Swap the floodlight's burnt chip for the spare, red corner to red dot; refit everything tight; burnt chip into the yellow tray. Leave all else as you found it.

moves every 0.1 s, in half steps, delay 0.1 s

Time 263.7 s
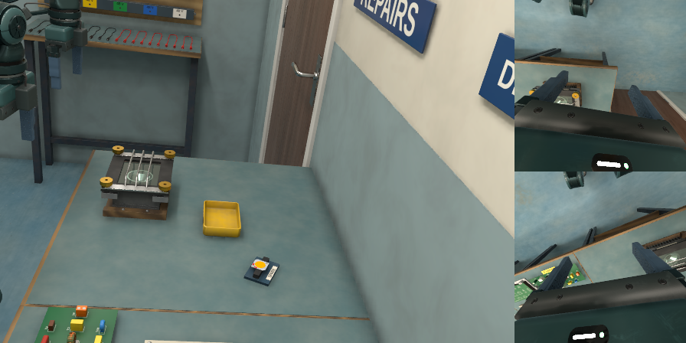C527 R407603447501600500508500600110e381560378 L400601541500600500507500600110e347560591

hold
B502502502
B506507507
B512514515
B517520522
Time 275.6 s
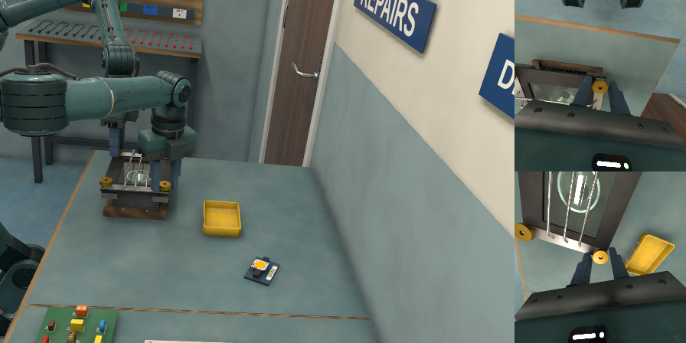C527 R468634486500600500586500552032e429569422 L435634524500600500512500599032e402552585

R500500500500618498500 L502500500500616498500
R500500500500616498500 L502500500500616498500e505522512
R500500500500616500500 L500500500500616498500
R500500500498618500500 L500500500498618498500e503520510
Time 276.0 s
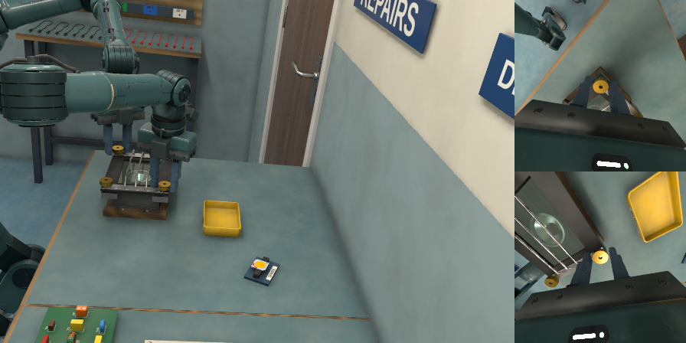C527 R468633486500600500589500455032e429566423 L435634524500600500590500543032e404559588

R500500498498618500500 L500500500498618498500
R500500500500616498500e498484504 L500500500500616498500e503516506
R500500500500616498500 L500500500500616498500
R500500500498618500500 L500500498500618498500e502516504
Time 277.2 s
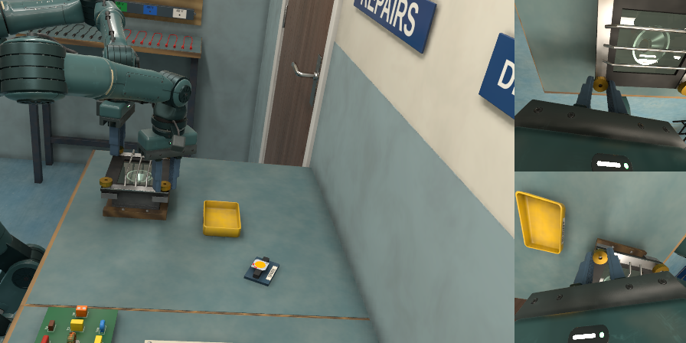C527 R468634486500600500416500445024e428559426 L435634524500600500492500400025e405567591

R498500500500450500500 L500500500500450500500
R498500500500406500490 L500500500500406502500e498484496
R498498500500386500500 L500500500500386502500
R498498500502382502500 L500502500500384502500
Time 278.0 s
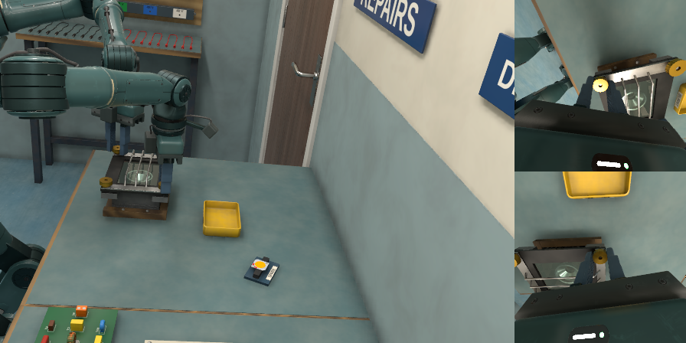C527 R468633486500600500538500407024e429564424 L435634524501600499596499473025e404562590

R500498500502382502500 L498502502502382504500e499484490
R500498500502382502500 L496502502503384506500e499480488
R500498500502382502500 L496502502501382506500
R500500500502384502500 L496502500500384504500e495478490
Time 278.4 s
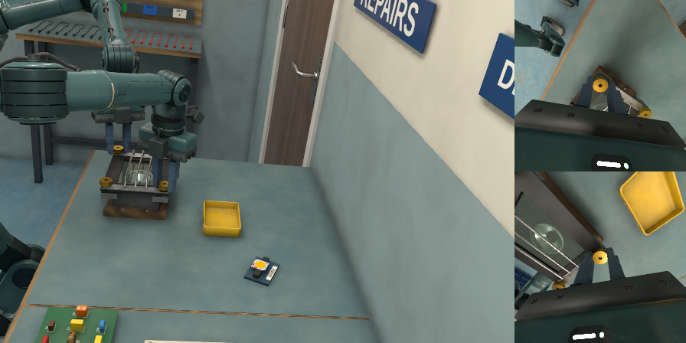C527 R468633486500600499596499472024e429566424 L436634524501600500581499559025e404558588

R500500500502384502500 L494502501500384504500
R500500500502382502500 L494502501501382506500e495476486
R500500500500384502500 L494502501499384506500
R500500500500384502500 L494504499498384504500e495476484
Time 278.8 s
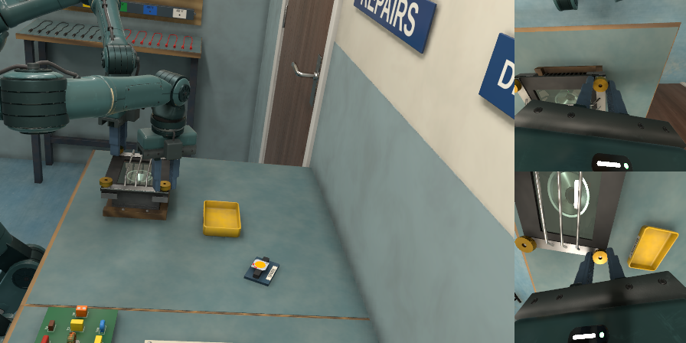C527 R468633486501600500582499557024e429569423 L436634524501600500505500600025e402553585

R500500500500382502500 L494504499500384504500
R500500500500382502500e500502502 L494504499500382504500e494474480
R500500500500382502500 L494504499500382504500
R500500500500382502500 L494504499500384504500e492472475
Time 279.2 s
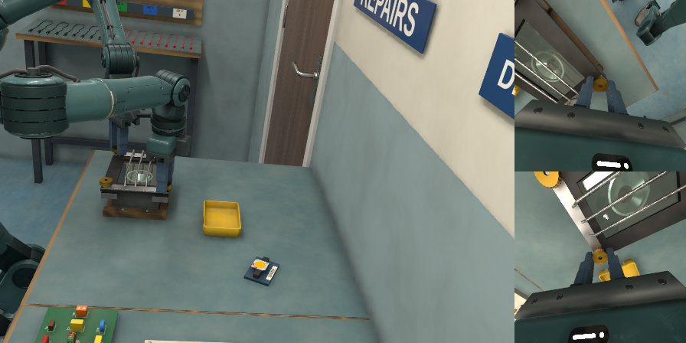C527 R468633486501600500496500600024e429571422 L436633524501600500418501558025e401545580

R500500500500384502500 L494504499500384504500
R500500500500392502510 L494506499500392504510e491472469
R500500500500432500508 L494506499500432504507
R500500500500476500500
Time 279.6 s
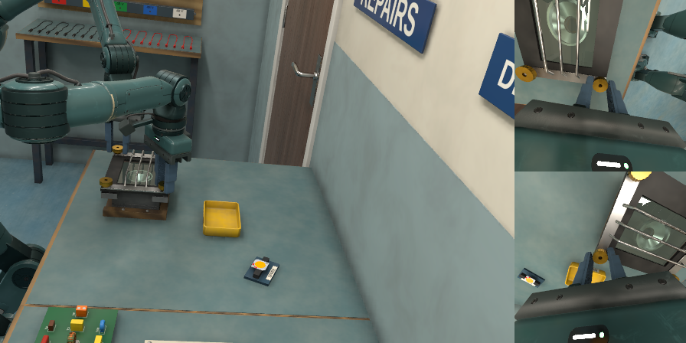C527 R468633486500600500432500574031e429572422 L435634524501600500400501491030e399540576

hold
L500498500500500500500
hold
hold
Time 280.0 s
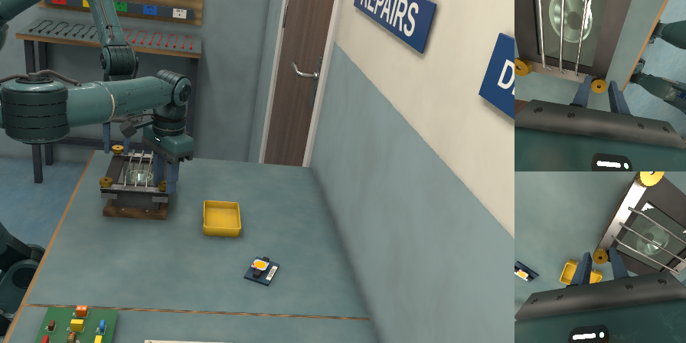C527 R468633486500600500429500571032e429572422 L435634524500600500401500487032e398539575

hold
R500500500500550500500 L500500500500550500500
R500500500500598500500 L500500498500600500500
R500500500500614500500e498488500 L502500500498614498500e510530527
R500500500500618498500 L502500500498616498500
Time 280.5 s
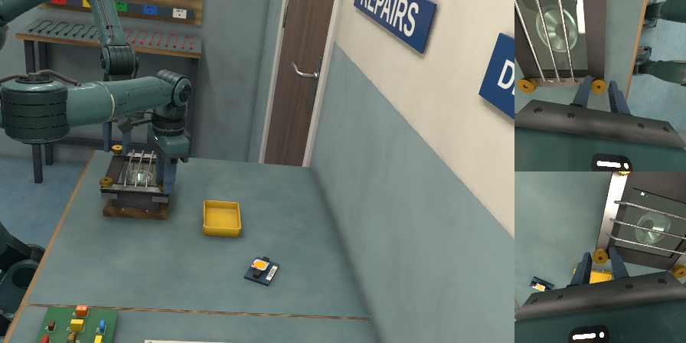C527 R468633486500600500459500591032e429572422 L435634524500600500403500524032e400543578

R500498500498618498500 L500500500500618498500e508528521
R500500500498618500500 L500500500500618498500
R500500500500616500500 L500498500498616498500e508528517
R500500500500616500500 L500500500498616498500
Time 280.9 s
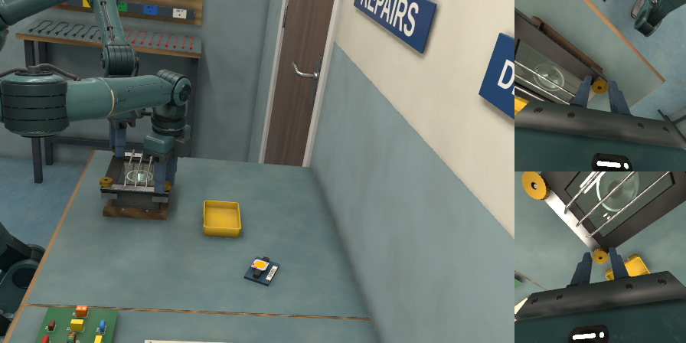C527 R468633486500600500546500589032e429570423 L435634524500600500458500591032e402549583

R500500500500616500500 L500500500500616498500e505524514
R500500500498618498500e498486504 L500500500500616498500
R500500500498618498500 L500500500500616498500
R500500500500616500500 L500500500500616498500e505522510
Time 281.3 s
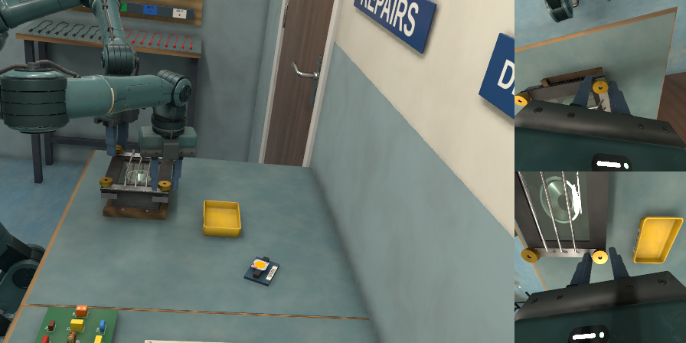C527 R468633486500600500598500520032e429568423 L435634524500600500544500590032e403555586

R500500500500616500500 L500500500500618498500
R500500500500618500500 L502500500500618498500e505520508
R500500500498616498500 L502500500500616498500
R500500500498618498500e499482506 L500500498500616498500e503516506
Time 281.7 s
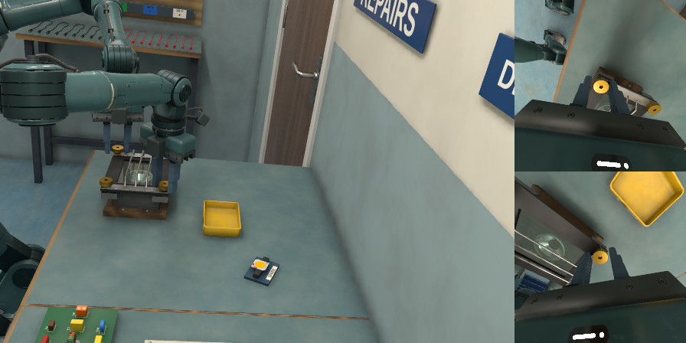C527 R468633486500600500577500436032e429566423 L435634524500600500598500522032e404560589

R500500500500618500500 L500500500498616498500
R500500500500618500500 L500498500498618498500e501514506
R500500500498616500500 L500500500500618498500
R500498500498616500500e497482506 L500500500500618498500
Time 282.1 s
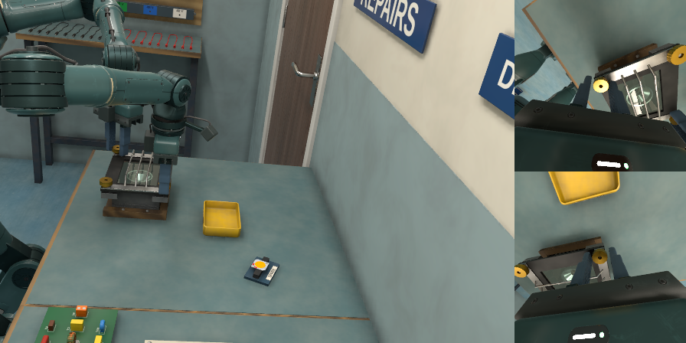C527 R468633486500600500498500400032e428563424 L435634524500600500578500438032e404564590

R500500500498618498500 L500500502500616498500
R500500500498608498485 L500500500500608496485e500510504
R500500500500566500500 L500500500500568498500
R500500500500524500500
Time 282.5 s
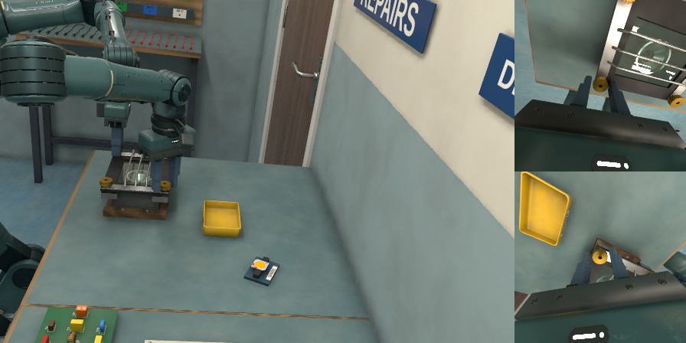C527 R468633486500600499423500436029e428560426 L435634524500600500503500400030e405567591

hold
R500500500500492500500 L502498500500492500500
R500500500502450500500 L502498500500450500500
R500500500502406502490 L500498500500406502500e498486498
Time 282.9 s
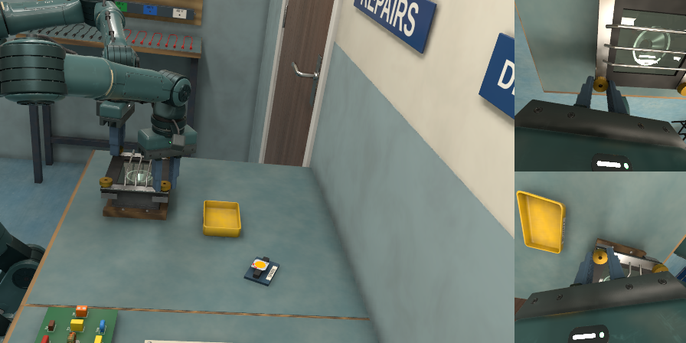C527 R468633486500600500418500443024e428559426 L435634524500600500495500400025e405567591

R500500500500386502500 L500498500500386502500
R500500500500382500500 L500500500500382502500e498482496
R500500500502382500500 L500500500500382502500
R500500500502382502500 L500500502500382504500e497482494
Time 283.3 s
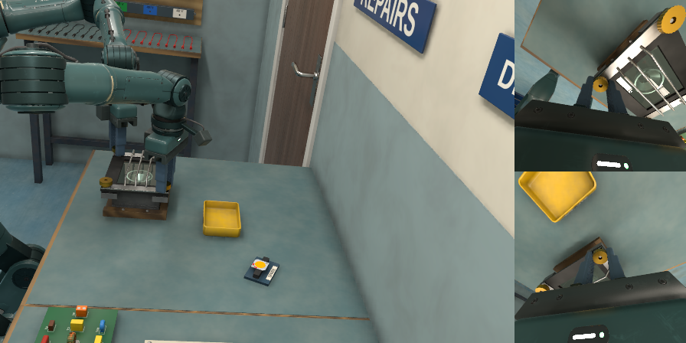C527 R468633486500600500483500401024e428563425 L435634524500600500567500426025e405564590

R500500500500384502500e500506498 L498500502500382504500
R500500500502384500500 L498500502502382504500
R500500500502384500500 L498500502502384504500e499482490
R500500500502382502500 L496500502501384506500
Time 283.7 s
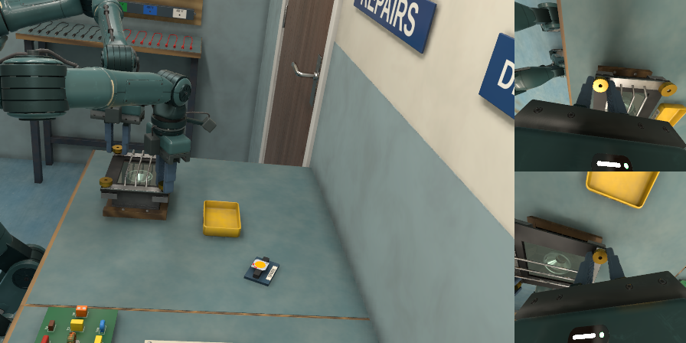C527 R468633486500600500566500425024e429565424 L435634524501600499600499507025e404561589

R500500500502382502500 L496500502501382506500e497480490
R500500500502382502500 L494500503501382506500
R500500500502384502500 L494500501501384506500e495476488
R500500500500384502500 L494502501501384506500
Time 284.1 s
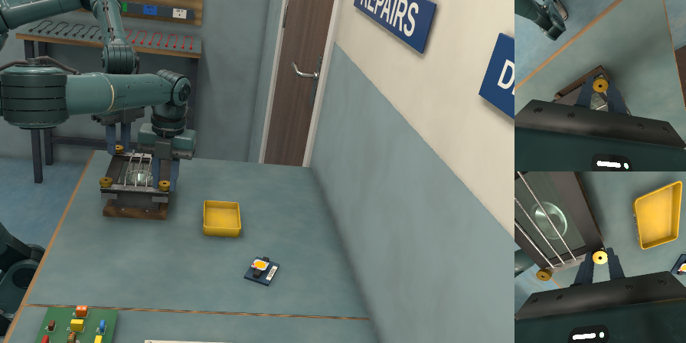C527 R468633486501600500600499505024e429568423 L436634524501600500557499582025e403556587

R500500500500382502500 L494502501500384504500e495476486
R500500500500384502500 L494502501500384504500
R500500500500384502500e500502500 L492502499500382504500e492472483
R500500500500382502500 L492502499498382504500e492470479
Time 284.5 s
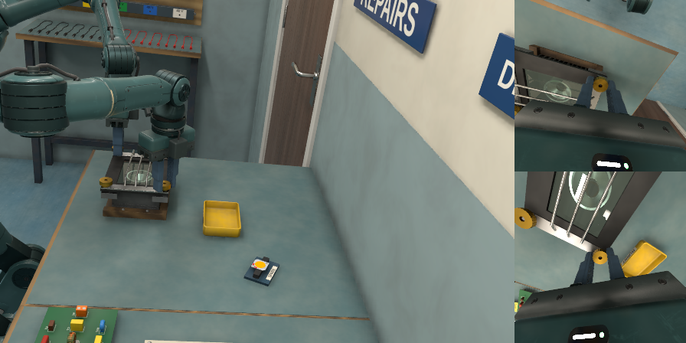C527 R468633486501600500559500581024e429570422 L436634524501600500472500596025e402551584

R500500500500382502500 L494502499498384504500e492472479
R500500500500382502500 L494502499500384504500
R500500500500382502500 L494504499500384504500e492472473
R500500500500392502510 L494504499500392504510
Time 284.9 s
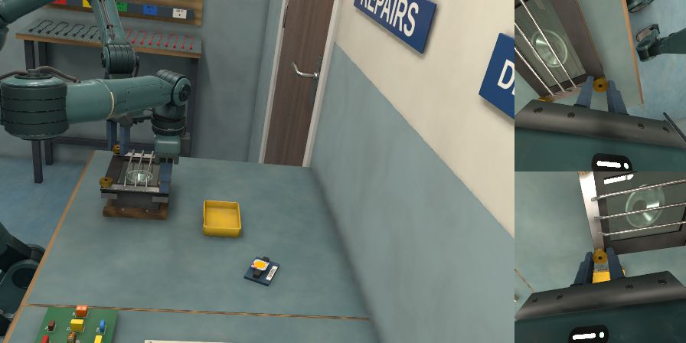C527 R468633486500600500474500596024e429571422 L436633524501600500408501538025e400544580

R500500500500432500508 L494504499500432504507
hold
L500500500500496502500
R500500500500508502500 L500500500500508500500
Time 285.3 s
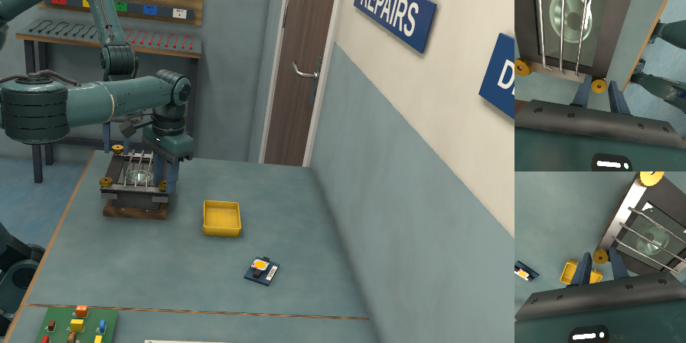C527 R468633486501600500429501570032e429572422 L435634524500600500401500487032e399540576

R500500500500550500500 L500500498500550500500
R500500500500594500500 L500500498500594500500e508524521
R500500500500612500500e498488500 L500500500498612498500
R500498500500616500500 L500498500498616498500
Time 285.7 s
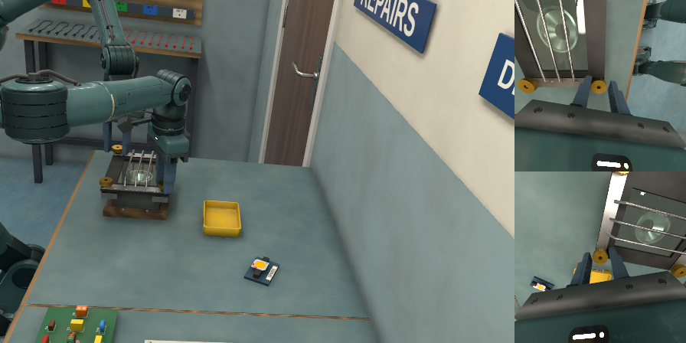C527 R468633486500600500459500591032e429572422 L435634524500600500403500524032e400543578

R498498502498618498500 L500498500500618498500e508526521
R500502500498618500500 L502500500500618498500
R500500500500618500500 L500500500500618498500e508526517
R500500500500616498500 L500500502498616498500
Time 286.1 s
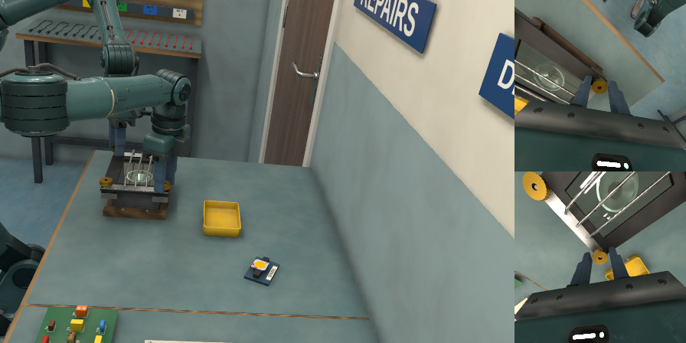C527 R468633486500600500546500589032e429570423 L435634524500600500458500591032e402550583

R500500500498616498500 L500500500498616498500e505524514
R500500500498618500500 L500500500500616498500
R500500500500618500500e498486502 L502500500500616498500e505522510
R500500500500618498500 L500500500500618498500
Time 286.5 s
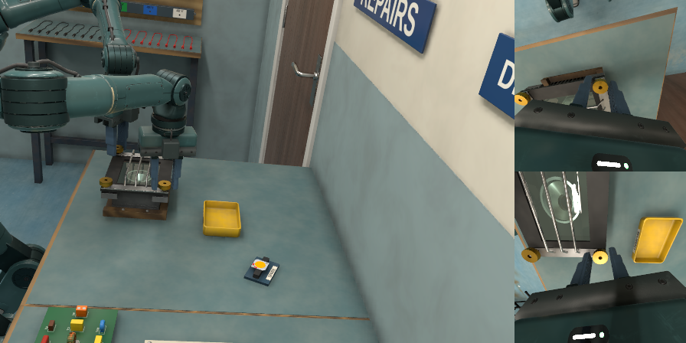C527 R468633486500600500598500520032e429568423 L435634524500600500544500590032e403555587

R500500500500616498500 L500500500500618498500e503520510
R500500500500616500500 L500500500500616498500
R500500498498618500500 L502500500500616498500e503518508
R500498500498618500500 L500500500500618498500
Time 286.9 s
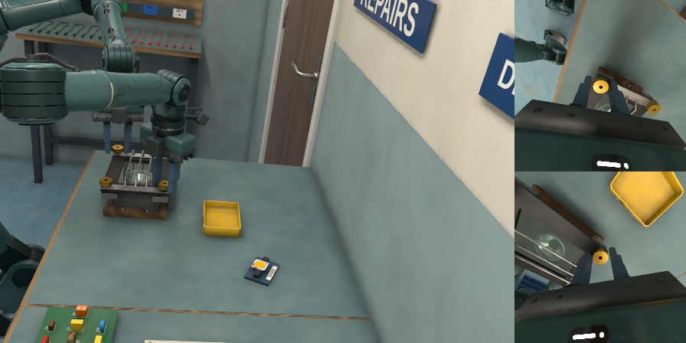C527 R468633486500600500577500437032e429566423 L435634524500600500597500522032e404560589

R500500500500616500500e499484506 L500500500498616498500e503516506
R500502500500616500500 L500500500500616498500
R500500500498616498500 L500500500500616496500
R500500500498618498500 L500500500500618498500e501514506
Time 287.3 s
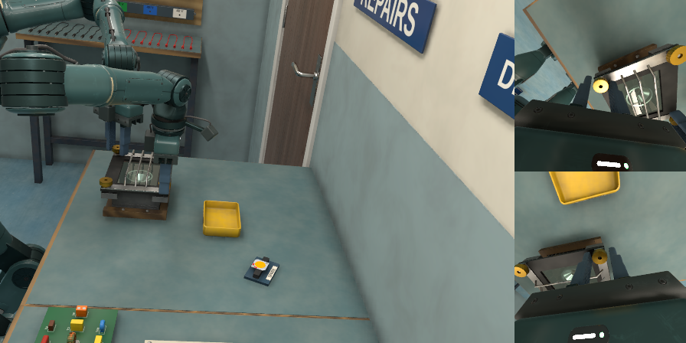C527 R468633486500600500499500400032e428563424 L435634524500600500579500438032e405564590

R500500500498618500500 L500500500500618498500
R500498500500608500485 L500500498500608498485e500510504
R500500500500568500500 L500500500500568500500
R500500500500524500500 L500498500500524500500
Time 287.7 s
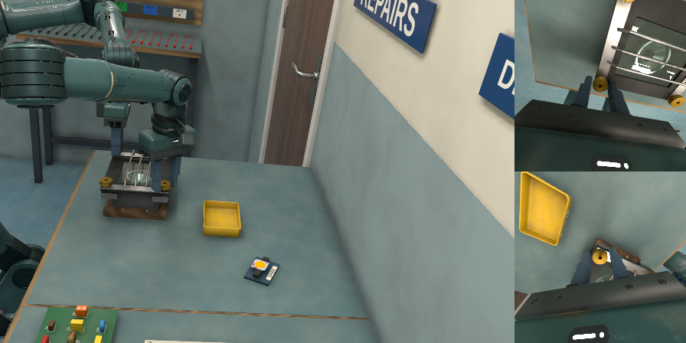C527 R468633486500600500423500436028e428560425 L435634524500600500503500400026e405567591

hold
hold
L500498500500498500490
R500500500500500500490
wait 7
L500496498
hold
hold
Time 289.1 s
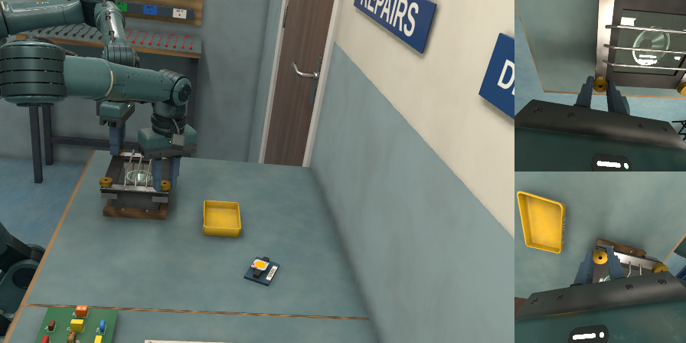C527 R468633486500600500417500445024e428560425 L435634524500600500493500400025e405568591

R500500500500450500500 L500496500500452500500
R500500500500400500500e502508498 L500496500500402500500e498484498
R500500500500384500500 L500496500500386502500
R500500500500384502500 L500496500500384502500e498482496
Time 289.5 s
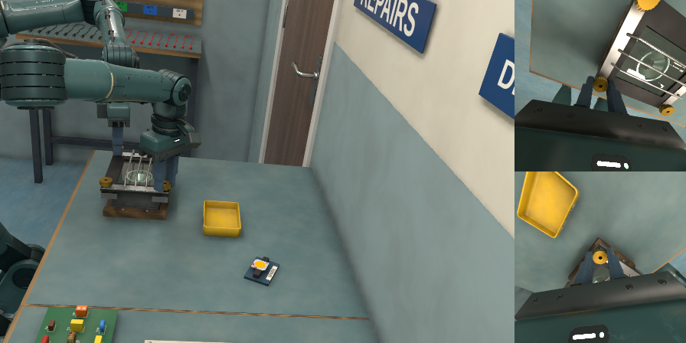C527 R468633486500600500452500412024e428561425 L435634524500600500540500408025e405566591

R498500500502384502500 L500498500500382502500
R498500500502382502500 L498498500500382502500e497482494
R500500500502382500500 L498498500500382504500
R500500500502384500500 L498498500500382504500e497480492
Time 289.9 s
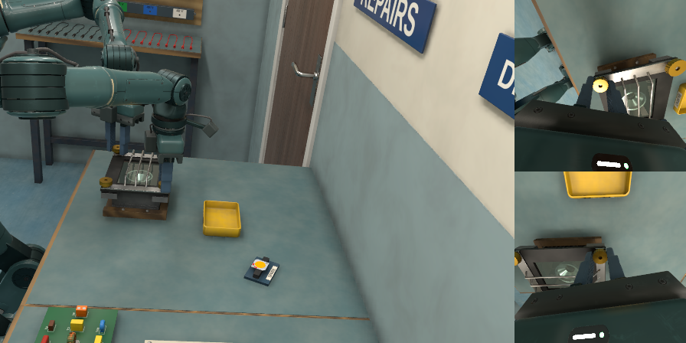C527 R468633486500600500538500407024e429564424 L435634524501600500596499473025e404563590

R500500500502382502500 L498498502500382504500
R500500500502382502500e500506498 L496498502500384504500e497478490
R500500500502384502500 L496498500501384506500
R500500500502382502500 L494498501501382506500e495474488
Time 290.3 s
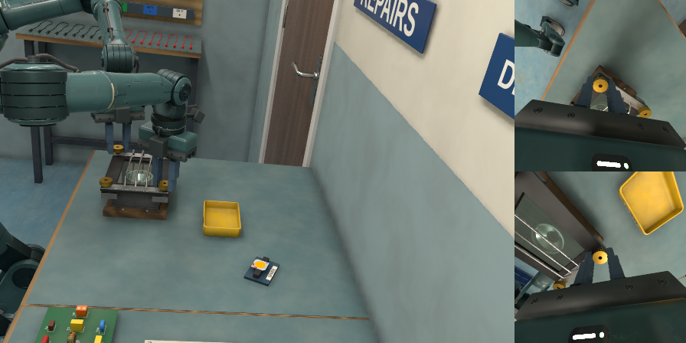C527 R468633486500600500596500471024e429566423 L436634524502600500581499558025e404558588

R500500500502382502500 L494498501501382506500
R500500500502384502500 L494500501501384506500
R500500500500384502500 L494500501498384504500e495476488
R500500500500384502500 L494500499498384504500
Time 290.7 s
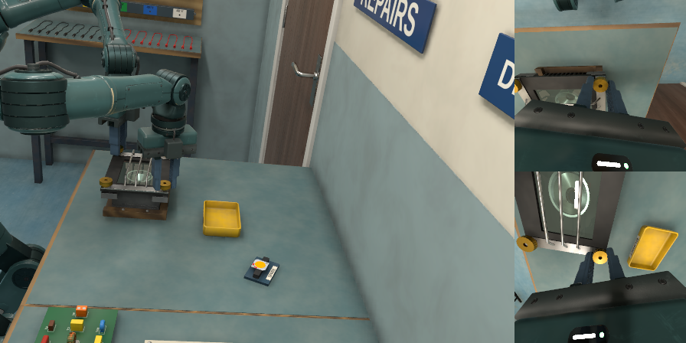C527 R468633486500600500582500557024e429569423 L436634524501600501505499600025e403554586

R500500500500382502500 L494500499498382504500e493474485
R500500500500382502500e500504500 L494500499498382504500
R500500500500382502500 L494500499500384504500
R500500500500382502500 L494500499500384504500e490470477
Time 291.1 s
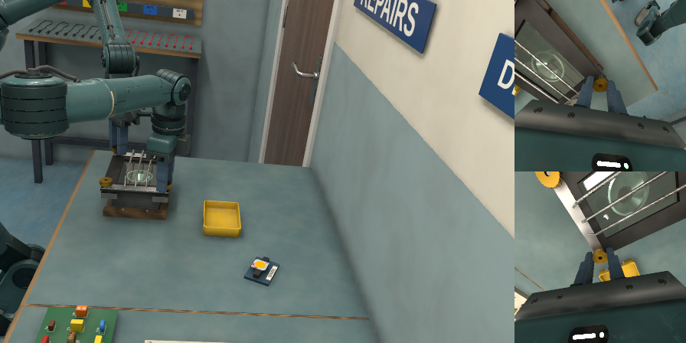C527 R468633486500600500507500600024e429570422 L436633524501600500425500567025e401547582

R500500500502382502500 L494502499500382504500
R500500500502392500500 L494500499500390502500
R500496500500434500500 L496498498500434502500
R500492500500476500500 L496494498500478502500
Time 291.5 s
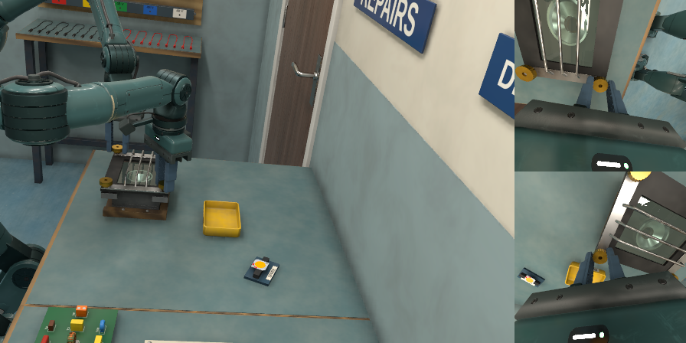C527 R468633486500600500432500574024e429572422 L436633524501600500400501491025e399541577

L496494498
hold
R498498500
hold
R500496500 L496496498e498494496
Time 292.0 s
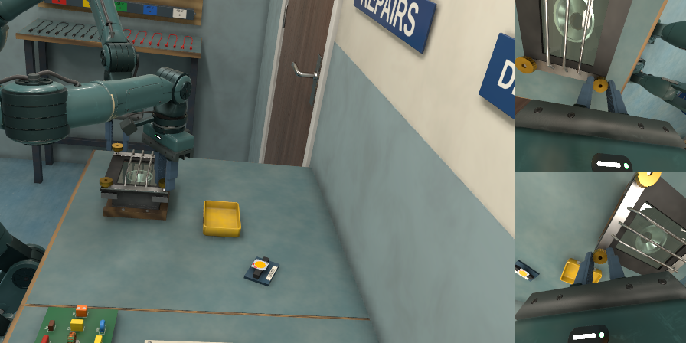C527 R468632486500600500429500570024e429572422 L435632524500600500401501486025e398540577

R500476500 L498476498
R498456498500504500500 L496454500500506502500
R487454491500522500500e491472489 L497450508500528500500
R475464484500546500500 L495462514500554500500
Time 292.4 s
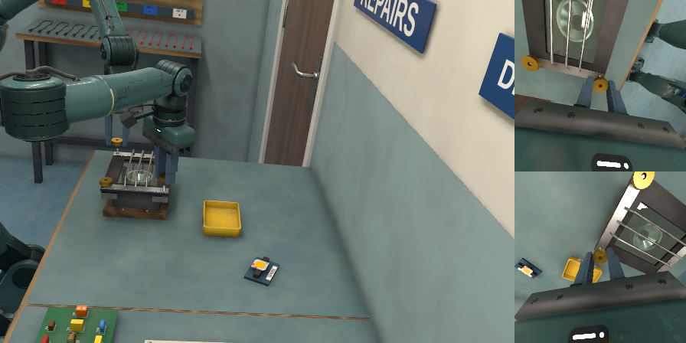C527 R468627486500600500430500571024e429570422 L435627524500600500401500488025e397538577

R464482475498568500500 L490484521498580498500e493510541
R457496470498584500500 L488504527498598498500e498522544
R451506466500592500500 L488512529500604498500e502530544
R449512464500596500500 L488514529500606500500e502532544
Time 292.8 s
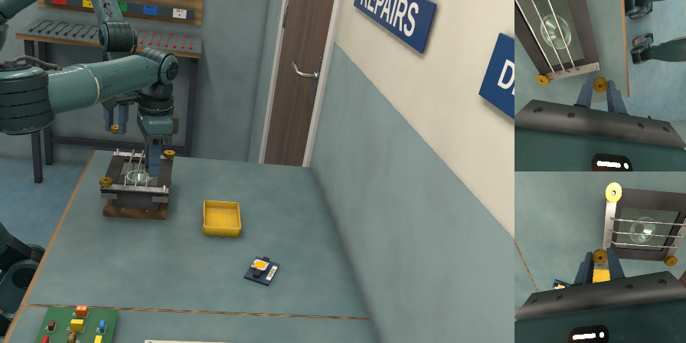C527 R459623480500600500480500598024e424566412 L433623529500600500415500552025e395541588

R447516464500600500500 L486516529500606500500e500532542
R447522464498600500500 L486522529500604498500e497532538
R447532464498600500500 L486536527500604498500e499536536
R447544464500600500500 L486550527500606498500e503542534
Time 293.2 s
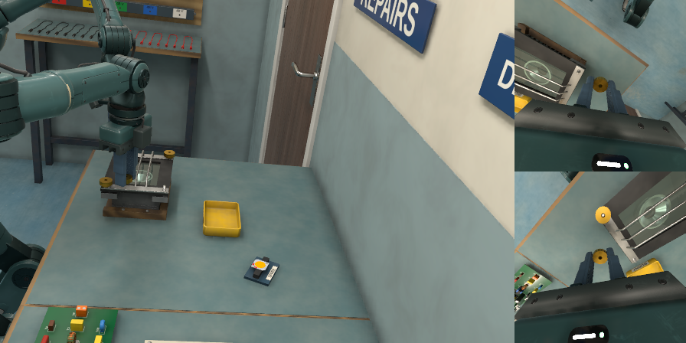C527 R447627472501600500552500585024e417567402 L430628536500600500479500598025e395549597

R449554464500598500500 L488558527500606498500e503544532
R449564464500598502500 L488560529500604498500e500544528
R449566466500594500500 L486560527500604498500e498542526
R453562468498588500500 L486556527500602498500e498540522
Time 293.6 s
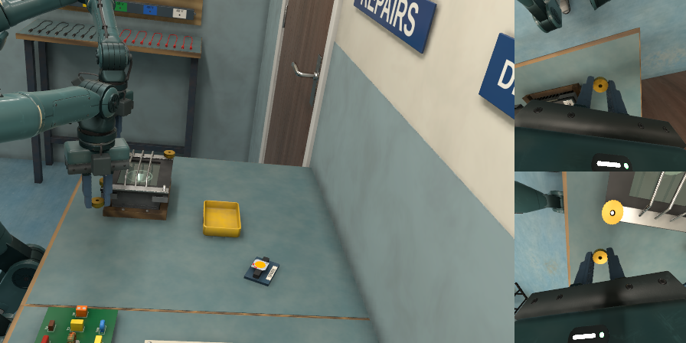C527 R437638465500600500593500536024e413570395 L427639541500600500547500588025e395557602

R462550475498572500500 L490546523500584500500e498532518
R472538480500554500500 L493536517500562500500e499524512
R485524489500528500500 L497526508500532498500e501514506
R496516496500508500500 L498516502500510498500
